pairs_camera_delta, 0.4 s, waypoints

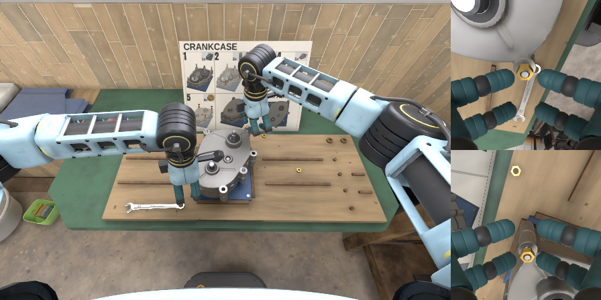R 88 -73 653, 7 55 83, 34 77 -54, 18, tips 19 -17 109, 19 17 109, -19 17 109, -19 -17 109. L -101 91 538, -8 58 81, 25 80 -55, 18, tips 19 17 109, 19 -17 109, -19 -17 109, -19 16 109. Base. Head 0 55. Camera 605, 0 -57 -82

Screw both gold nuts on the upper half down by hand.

R: position x=-14 y=-11 z=+7 rotation rx=+0.6 ry=-32.4 rz=-46.8 thumb thumb_x=+0 thumb_y=+0 thumb_z=+0 index index_x=+0 index_y=+1 index_z=+0 middle middle_x=+0 middle_y=+0 middle_z=+0 ring ring_x=+0 ring_y=+1 ring_z=+0 | L: position x=+13 y=+12 z=-7 rotation rx=-0.2 ry=-32.3 rz=-46.8 grip=-1 thumb thumb_x=+0 thumb_y=+0 thumb_z=+0 index index_x=+0 index_y=+0 index_z=+0 middle middle_x=+0 middle_y=-1 middle_z=+0 ring ring_x=+0 ring_y=+0 ring_z=+0 | base forward=+0 left=+0 turn_left=+0.0 | head pan=+0.1 tilt=+0.0
